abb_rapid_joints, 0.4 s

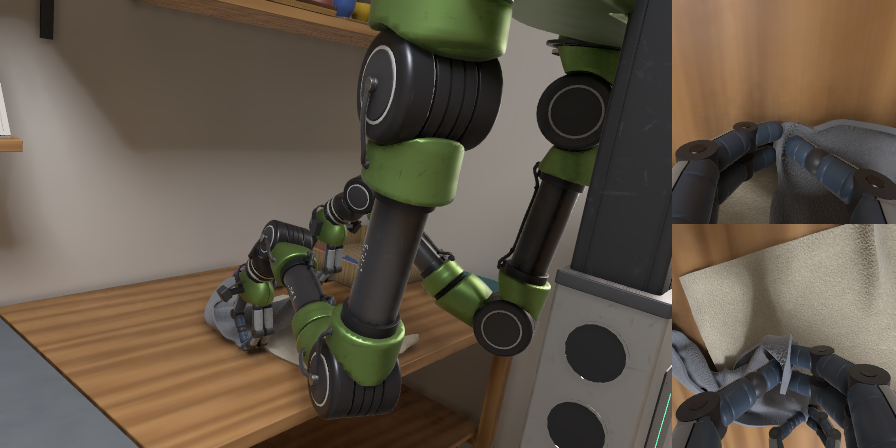R joints -16 1 126 -14 -78 -165, 518 -131 124, 19 0 -98, -98 4 -19, 0, tips 0 -7 143, 12 9 145, -12 8 144. L joints -27 5 104 -15 -70 -159, 522 33 16, 4 0 -100, 100 -9 4, 3, tips 0 10 142, 12 -9 144, -12 -12 145. Torso joints 588. Base. Camera -285 772 533, 63 -74 -23, -74 -66 13
T_ROB_R: MoveAbsJ [-15.9,0.6,126.4,-14.0,-78.0,-165.1], vmax, fine, tool0;
T_ROB_R: g_MoveTo 0.0;
T_ROB_R: Set_thumb [0.0,-6.7,142.5];
T_ROB_R: Set_index [11.5,9.3,144.7];
T_ROB_R: Set_middle [-11.5,7.8,144.4];
T_ROB_L: MoveAbsJ [-26.6,4.9,104.5,-15.1,-69.9,-158.7], vmax, fine, tool0;
T_ROB_L: g_MoveTo 3.3;
T_ROB_L: Set_thumb [0.0,9.9,142.2];
T_ROB_L: Set_index [11.5,-9.4,144.1];
T_ROB_L: Set_middle [-11.5,-11.6,144.6];
Set_torso [587.9];
Set_base [0.0,0.0,0.0];

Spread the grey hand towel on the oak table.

T_ROB_R: MoveAbsJ [-14.8,0.9,127.2,-14.0,-78.4,-164.9], vmax, fine, tool0;
T_ROB_R: Set_thumb [0.0,11.2,132.4];
T_ROB_R: Set_index [11.5,-6.0,138.1];
T_ROB_R: Set_middle [-11.5,-6.1,137.7];
T_ROB_L: MoveAbsJ [-26.8,5.4,106.9,-15.6,-72.2,-158.9], vmax, fine, tool0;
T_ROB_L: g_MoveTo 0.0;
T_ROB_L: Set_thumb [0.0,-9.7,132.4];
T_ROB_L: Set_index [11.5,5.3,137.4];
T_ROB_L: Set_middle [-11.5,4.2,138.2];
